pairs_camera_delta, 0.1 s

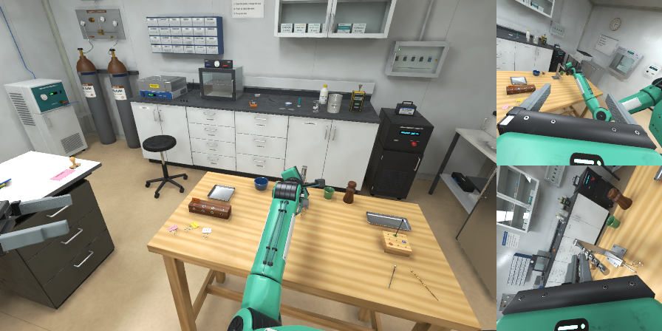R 197 44 907, 38 -20 90, 43 90 2, 4. L -322 82 417, 84 -16 52, 54 24 -81, 110. Camera 704, 0 -87 -50

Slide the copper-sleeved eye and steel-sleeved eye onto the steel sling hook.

R: position x=+1 y=+3 z=-3 rotation rx=+3.5 ry=-2.0 rz=+7.5 grip=-4 | L: position x=+0 y=+0 z=+0
